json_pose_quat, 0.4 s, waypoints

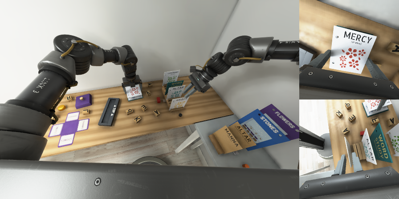R 502 -196 964, -12 48 -87, 97 24 0, 20. L 627 138 845, 0 0 -100, 31 -95 0, 107. Base. Camera 124 2 1402, 60 2 -80, 3 -100 0
{"right": {"position": [0.502, -0.196, 0.964], "rotation": [0.203, -0.595, -0.762, -0.157], "gripper": 0.020}, "left": {"position": [0.627, 0.138, 0.845], "rotation": [0.000, 0.988, 0.157, 0.000], "gripper": 0.107}, "base": [0.000, 0.000, 0.000]}

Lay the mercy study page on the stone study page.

{"right": {"position": [0.502, -0.197, 0.961], "rotation": [0.204, -0.595, -0.761, -0.158]}, "left": {"position": [0.627, 0.138, 0.844], "gripper": 0.102}}
